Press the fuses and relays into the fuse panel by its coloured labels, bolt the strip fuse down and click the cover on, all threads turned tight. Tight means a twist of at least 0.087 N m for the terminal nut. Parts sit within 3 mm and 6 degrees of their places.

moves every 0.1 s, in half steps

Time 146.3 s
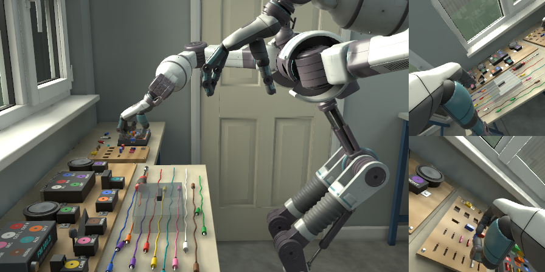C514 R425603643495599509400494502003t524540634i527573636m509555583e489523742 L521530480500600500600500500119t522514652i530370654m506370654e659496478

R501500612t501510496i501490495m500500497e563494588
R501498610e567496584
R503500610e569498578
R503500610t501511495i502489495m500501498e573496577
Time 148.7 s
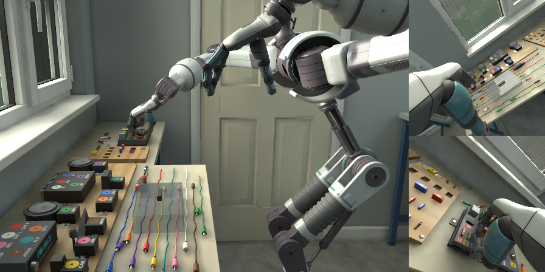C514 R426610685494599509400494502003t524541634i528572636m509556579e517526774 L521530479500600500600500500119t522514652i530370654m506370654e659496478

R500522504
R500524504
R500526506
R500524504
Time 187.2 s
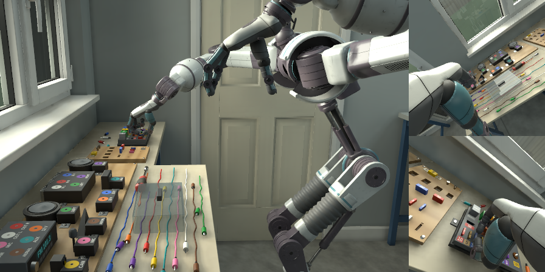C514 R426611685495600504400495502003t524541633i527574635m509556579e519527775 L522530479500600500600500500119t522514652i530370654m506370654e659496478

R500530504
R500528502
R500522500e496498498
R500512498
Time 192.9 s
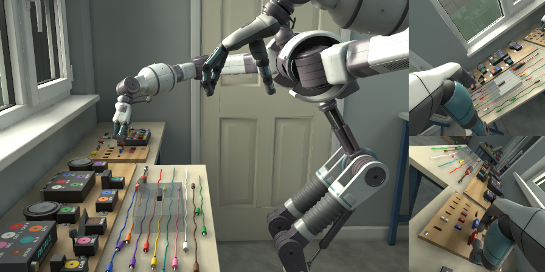C514 R411609648486599497496497400010t524536633i526578635m509555588e496539752 L521530480501600500600499500119t522514652i530370654m506370654e659496478

R503448510t501506498i501494498m500500497
R506448532
R509456557e528478536
R511474581t500508497i501492497m500500498e537484544
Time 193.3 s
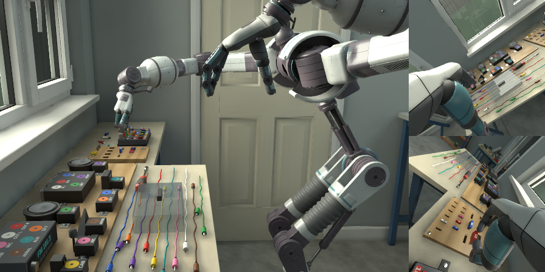C514 R412598655485599498496497400010t524536634i526578636m509555585e500534757 L521530479500600500600500500119t522514652i530370654m506370654e659496478

R516492591e549494551
R516502591t501509496i502491496m500500498e547502547
R513502581e542502539
R509512553t502510496i502490495m500501498e527504524
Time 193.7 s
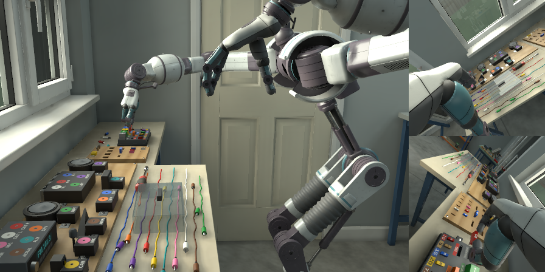C514 R416597674486599497496497400010t524536633i526578636m509555583e510534767 L521530480500600500600500500119t522514652i530370654m506370654e659496478

R502518526
R502516508t501512496i502489495m500501497
hold
hold
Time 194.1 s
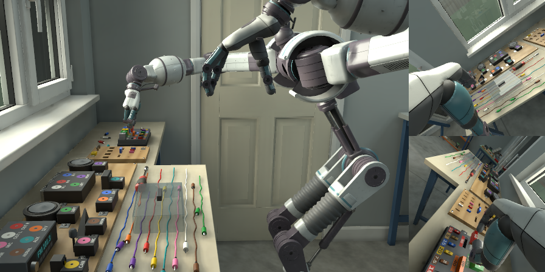C514 R416600677486599497496497400010t524536634i527578636m509556580e512535769 L521530479500600500600500500119t522514652i530370654m506370654e659496478

R500500500
R500502500
R500512500
R500520500
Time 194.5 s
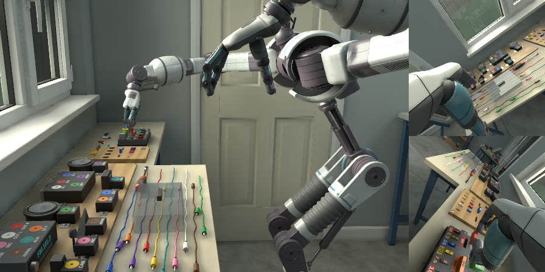C514 R416601677486599497496497400010t524536634i527578636m509556580e512535769 L521530479500600500600500500119t522514652i530370654m506370654e659496478

R500522500
R500518502
R502514502
R502512500
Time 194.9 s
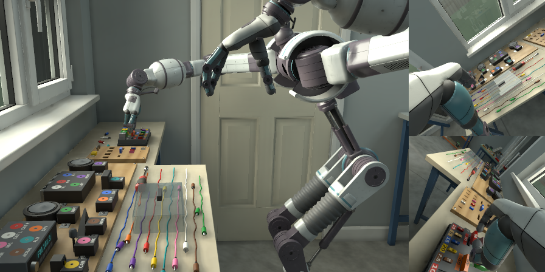C514 R416605678486599497496497400010t524536634i527578636m509556580e512537768 L521530480500600500600500500119t522514652i530370654m506370654e659496478

R500512500
R500512500
R500508500
hold
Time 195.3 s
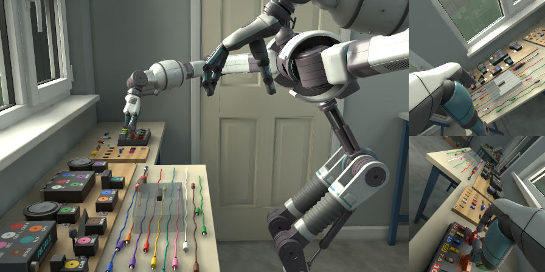C514 R416606677486599497496497400010t524536634i527578636m509556580e512538768 L521530479500600500600500500119t522514652i530370654m506370654e659496478

hold
R498510500t502517492i503484491m500500499
R496514500t502518492i503483491
R494516500i503482491
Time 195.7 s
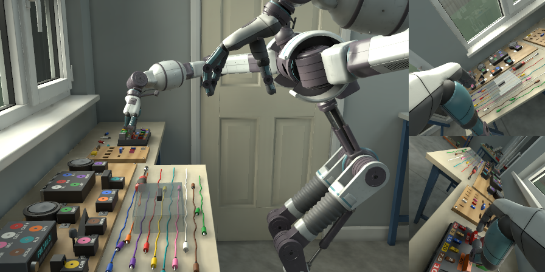C514 R416607677486599497496497400010t524536634i527578636m509556579e511538768 L521530479500600500600500500119t522514652i530370654m506370654e659496478

R494518500t502518492
R496522500
R498524500
R500526500
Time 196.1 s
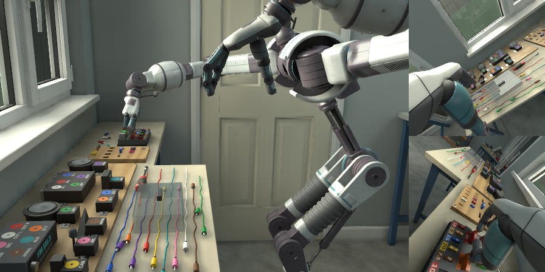C514 R415608677486599497496497400010t524536634i527578636m509556579e511539767 L521530479500600500600500500119t522514652i530370654m506370654e659496478

R500526500e498502498
R500524500
R500520500
R500514500
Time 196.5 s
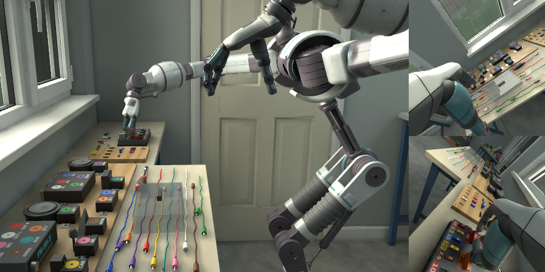C514 R415609677485599497496496400011t524536634i527578635m509556579e511539767 L522530479500600500600500500119t522514652i530370654m506370654e659496478

R500506500
R500504500
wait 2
R500504500t501510496i501491496
R500502500t500500499i500499500
R500498500t500499500i500501500
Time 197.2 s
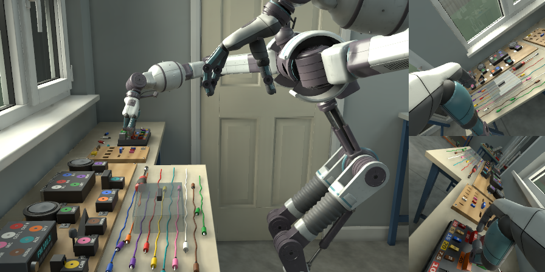C514 R415608677486599497496497400010t524536634i527578636m509556579e511539767 L521530479500600500600500500119t522514652i530370654m506370654e659496478

R500494500
R500484500t500498500i500502500
R500474498500504500500t500497500i499504500m500499503
R503472488500518500500t500499500m500499508
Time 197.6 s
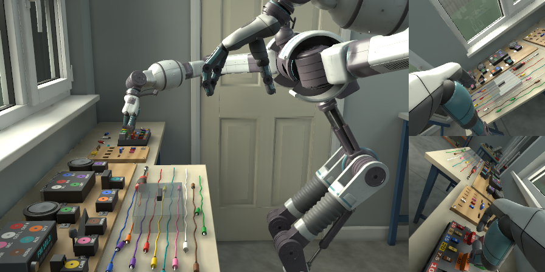C514 R415605677486599498495497400013t524534634i527580636m509556579e511537768 L521530480500600500600500500119t522514652i530370654m506370654e659496478

R505476476500534498500m500498509e511472513
R508486468500544498500m500499509e507458510
R508492464500548498500m500500506e504458506
R508500464498548498500m500501504e500462502
